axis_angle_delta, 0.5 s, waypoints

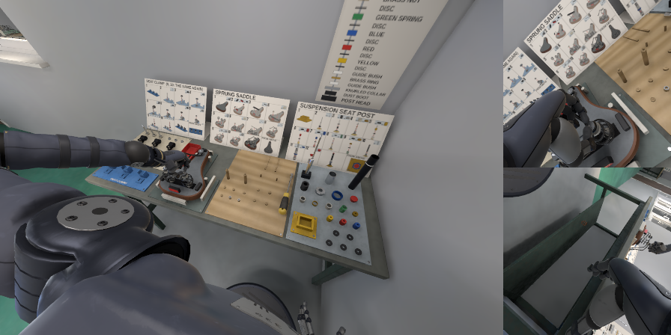R 229 -164 702, 95 -2 -30, -5 98 -22, 96, tips 15 -12 123, 21 106 124, 4 106 125, -13 107 122, -28 104 102. L 342 504 922, 0 0 -100, -99 -15 0, 0, tips 17 -36 106, 19 -57 108, 6 -43 71, -10 -40 63, -21 -39 57. Head 32 49. Camera 117 40 1449, 56 35 -75, 52 -85 0

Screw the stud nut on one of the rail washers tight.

right position: 0.0 0.0 0.0; thumb: 0.0 0.0 0.0; ring: 0.0 0.0 0.0
left position: 0.0 0.0 -0.1; rotation: 0.06 -0.01 1.00 3.6; thumb: 0.1 -0.7 -0.3; index: 0.1 0.7 -0.4; middle: 0.0 0.0 -0.5; ring: 0.0 0.0 -0.5; little: 0.0 0.0 -0.4
